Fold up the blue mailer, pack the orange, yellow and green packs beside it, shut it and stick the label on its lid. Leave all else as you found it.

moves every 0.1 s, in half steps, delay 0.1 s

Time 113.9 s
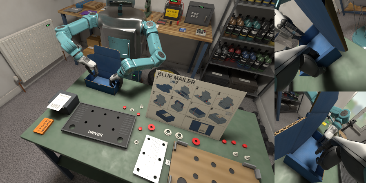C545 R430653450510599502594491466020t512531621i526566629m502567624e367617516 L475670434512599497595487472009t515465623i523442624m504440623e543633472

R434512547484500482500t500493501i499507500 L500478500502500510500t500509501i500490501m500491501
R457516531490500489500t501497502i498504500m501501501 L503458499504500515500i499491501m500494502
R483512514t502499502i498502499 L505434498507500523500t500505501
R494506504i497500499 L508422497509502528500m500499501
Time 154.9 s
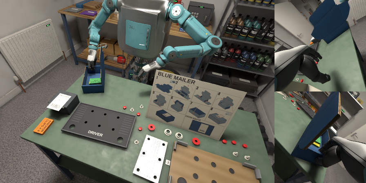C545 R427666478498599490474490404005t513536624i521553625m504559625e417630577 L520647431487599496594514532062t515492624i521415626m503415626e619598459

R510500502500534500500
R506500501499522502500t509526489
hold
hold
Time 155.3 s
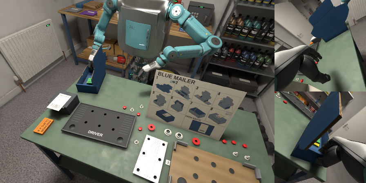C545 R428665478496599490459489409005t513536624i521553625m504559625e424635576 L520647431487599496594514532062t515492624i521415626m503415626e619598459

hold
R501500498500508500500
R501500498500514500500
R501500498500518500500
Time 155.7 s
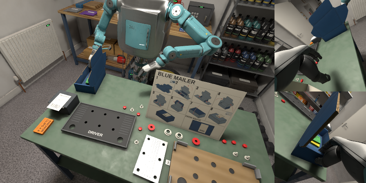C545 R428665478495599490455489412005t514536624i521553625m504559625e426636575 L520647431487599496594514532062t515492624i521415626m503415626e619598459

R499500497500520500500
R499500497500520500500
R501500498500518500500
R501500498500512500500
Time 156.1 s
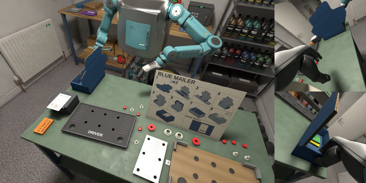C545 R428665478494599491443489419005t514536624i521553625m504558625e431639572 L520647431487599496594514532062t515492624i521415626m503415626e619598459

hold
hold
hold
R500500500
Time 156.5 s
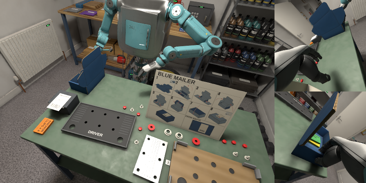C545 R428665478494599491441489420004t514536624i521553625m504558625e432639571 L520647431487599496594514532062t515492624i521415626m503415626e619598459

Rt505514496i499491497m500495498 L526500496500496500500
Rt499500500i500499500m500499500 L570500492499492502500
Rt500499500i500501500m500501500 L603500490499490502500
Rt500499500i500502500m500502500 L612500490499490502500
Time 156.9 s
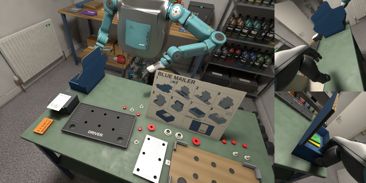C545 R428665478494599491441489420007t513534625i521555626m504559626e432639571 L533647430486599495592515537062t515492624i521415626m503415626e628587464

Rt501499499i500502499m500502499 L612500490499490502500
Rt501498500i500502500m500503500 L612500492499490502500
R500490500502496501500t501492500i500512500m500508500 L601500491499490502500
R500470500502492501500t501487500i500516500m500513500 L579500490499492502500e511444529
